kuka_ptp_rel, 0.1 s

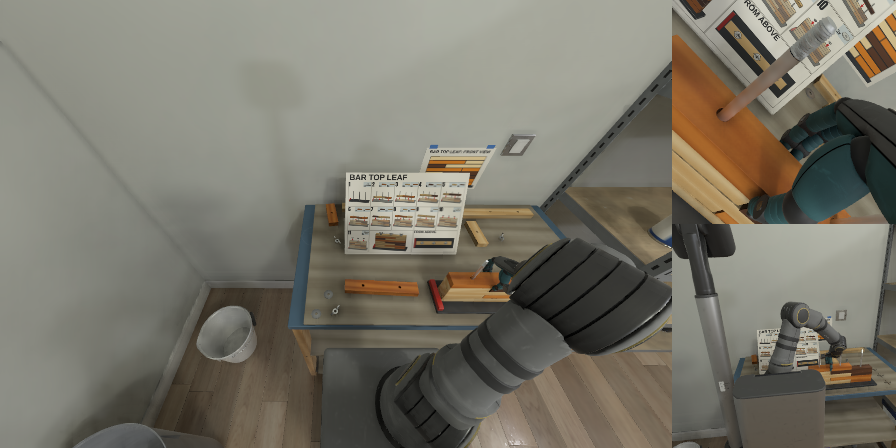R joints 49 15 -10 118 57 40 -102, 345 -291 130, -1 -2 -100, 100 -1 -1, 38, tips 12 14 105, 17 64 105, 3 64 105. Torso joints 590. Base. Head 0 47. Camera 19 158 713, 68 0 -73, 0 -100 0

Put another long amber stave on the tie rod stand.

GRIP(41.4)
SET_thumb({thumb_x 0.8, thumb_y -1.6, thumb_z 0.1})
SET_index({index_x 0.0, index_y 1.6, index_z 0.0})
SET_middle({middle_x 0.0, middle_y 1.3, middle_z 0.1})
